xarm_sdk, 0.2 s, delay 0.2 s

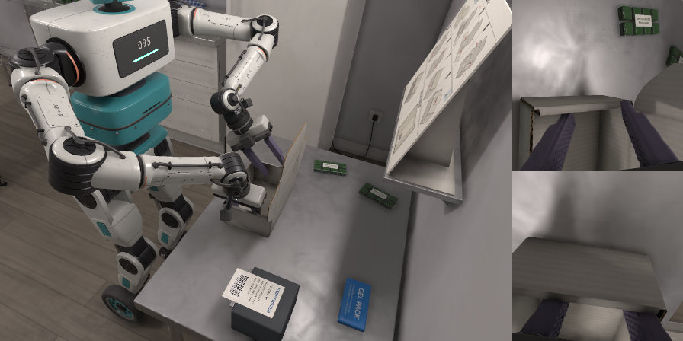R 495 -79 19, -1 40 -92, -100 -4 -1, 56. L 511 79 79, 56 18 -81, 77 22 59, 60. Base. Camera 771 -696 741, -29 71 -64, 91 42 5
right.set_servo_cartesian([495.1, -78.7, 18.9, -179.6, 23.3, -87.6])
right.set_gripper_position(370)
left.set_servo_cartesian([510.8, 78.7, 78.8, 143.7, -0.9, 106.8])
left.set_gripper_position(398)
base.move(0.0, 0.0, 0.0)

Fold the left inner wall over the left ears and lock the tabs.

right.set_servo_cartesian([497.7, -87.2, 16.5, -179.7, 23.5, -87.9])
left.set_servo_cartesian([513.7, 90.8, 46.8, 143.6, -3.3, 107.6])
left.set_gripper_position(400)
base.move(0.1, 0.0, 0.0)
